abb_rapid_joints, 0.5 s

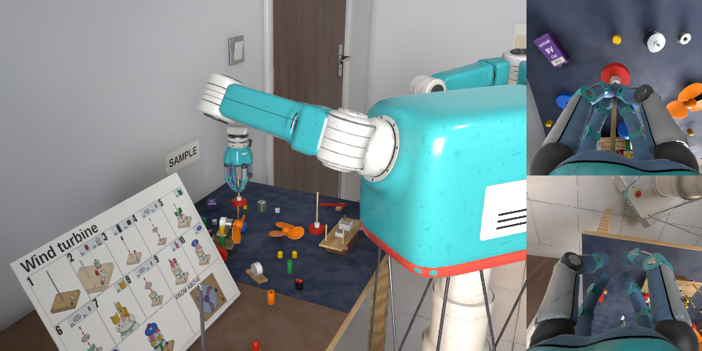R joints 90 45 -78 124 93 -83 0, 334 -102 161, -1 1 -100, -11 99 1, 22, tips 0 -18 123, 18 0 123, 0 18 123, -18 0 123. L joints 89 52 -104 69 -72 68 -52, 566 327 84, -2 2 -100, 16 -99 -3, 0, tips 0 6 123, 5 0 123, 0 -5 123, -6 0 122. Torso joints 421. Base. Camera -802 737 689, 88 -31 -37, -34 -94 -1
T_ROB_R: MoveAbsJ [89.6,45.3,-77.6,123.7,93.1,-83.0,0.0], vmax, fine, tool0;
T_ROB_R: g_MoveTo 22.2;
T_ROB_R: Set_thumb [0.0,-17.8,123.0];
T_ROB_R: Set_index [18.2,0.0,123.4];
T_ROB_R: Set_middle [0.0,17.8,123.1];
T_ROB_R: Set_ring [-18.1,0.0,122.9];
T_ROB_L: MoveAbsJ [89.5,52.1,-103.6,68.7,-71.7,67.9,-51.7], vmax, fine, tool0;
T_ROB_L: g_MoveTo 0.0;
T_ROB_L: Set_thumb [0.0,5.8,122.6];
T_ROB_L: Set_index [5.0,0.0,122.5];
T_ROB_L: Set_middle [0.0,-5.5,122.8];
T_ROB_L: Set_ring [-6.3,0.0,122.4];
Set_torso [420.5];
Set_base [0.0,0.0,0.0];

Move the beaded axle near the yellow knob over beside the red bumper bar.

T_ROB_R: g_MoveTo 22.3;
T_ROB_R: Set_thumb [0.0,-17.7,122.5];
T_ROB_R: Set_middle [0.0,17.7,123.2];
T_ROB_R: Set_ring [-18.2,0.0,122.9];
T_ROB_L: MoveAbsJ [93.4,51.5,-101.4,78.1,-74.3,69.7,-61.0], vmax, fine, tool0;
T_ROB_L: Set_thumb [0.0,-10.2,111.5];
T_ROB_L: Set_index [-17.0,0.0,105.2];
T_ROB_L: Set_middle [0.0,17.9,104.7];
T_ROB_L: Set_ring [16.0,0.0,106.1];
Set_base [-0.2,0.0,0.0];
